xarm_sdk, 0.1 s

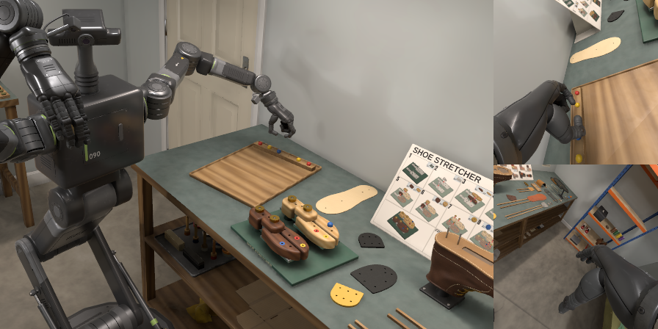R 419 -304 579, 0 0 -100, 100 0 0, 96, tips 15 -12 123, 21 106 124, 4 106 125, -13 107 122, -28 104 102. L 127 753 127, 0 0 -100, -93 -37 0, 14, tips 18 -27 106, 17 -67 108, 7 -44 74, -10 -40 66, -22 -39 59. Base. Camera 1285 -775 1022, -58 67 -47, 73 68 6
right.set_servo_cartesian([419.5, -304.5, 579.3, -180.0, 0.1, 90.1])
right.set_gripper_position(850)
right.move_thumb(15.0, -12.0, 123.1)
right.move_index(21.1, 105.7, 124.2)
right.move_middle(4.0, 106.3, 125.3)
right.move_ring(-12.5, 106.7, 121.6)
right.move_little(-28.1, 104.4, 102.2)
left.set_servo_cartesian([127.4, 753.5, 127.2, 180.0, -0.3, -68.3])
left.set_gripper_position(120)
left.move_thumb(17.6, -26.8, 106.5)
left.move_index(17.5, -66.8, 107.9)
left.move_middle(6.6, -43.9, 74.4)
left.move_ring(-10.2, -40.3, 65.9)
left.move_little(-21.7, -38.9, 59.4)
base.move(0.0, 0.0, 0.0)

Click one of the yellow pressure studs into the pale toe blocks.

right.set_servo_cartesian([419.7, -304.7, 579.2, -179.9, 0.1, 90.0])
left.set_servo_cartesian([67.4, 793.3, 119.9, 180.0, -0.3, -60.8])
left.set_gripper_position(116)
left.move_thumb(17.6, -26.4, 106.6)
left.move_index(17.2, -67.2, 107.8)
left.move_middle(6.6, -44.0, 74.4)
left.move_ring(-10.3, -40.4, 65.9)
left.move_little(-21.4, -38.9, 59.5)
